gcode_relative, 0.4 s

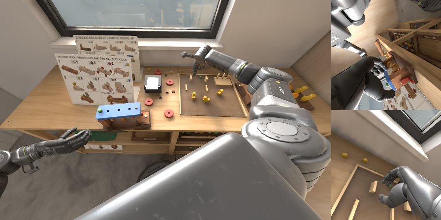R 547 -520 97, 0 -1 -100, 74 -67 1, 31, tips 15 24 124, 24 70 126, 6 70 125, -10 40 66, -22 39 59. L 415 221 114, 70 -65 -31, 70 71 10, 59, tips 15 -10 124, 22 -84 125, 4 -84 125, -12 -85 122, -27 -86 109. Base. Head -27 55. Camera 64 -33 602, 49 -26 -83, -46 -89 1

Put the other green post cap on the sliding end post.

T1 G91 G1 X4.4 Y-47.5 Z-22.1 A0.3 B-0.3 C-16.8 S31.3
T2 G91 G1 X0.0 Y0.0 Z0.0 A0.0 B0.0 C0.0 S59.4
